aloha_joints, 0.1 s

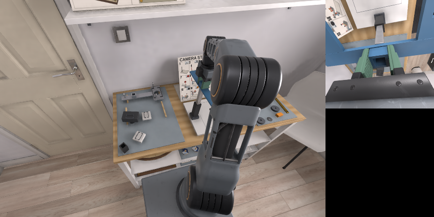R joints 24 18 93 0 69 67, 480 -186 293, 0 0 -100, -100 1 0, 32. Torso joints 494. Base. Head -15 50. Camera 15 146 737, 62 -17 -77, -26 -97 0
[0.415, 0.311, 1.616, -0.003, 1.212, 1.172, 0.34, 0.494, 0.000, 0.000, 0.000, -0.261, 0.872]

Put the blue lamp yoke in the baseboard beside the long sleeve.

[0.413, 0.323, 1.646, -0.007, 1.169, 1.175, 0.00, 0.494, 0.000, 0.000, 0.000, -0.260, 0.872]
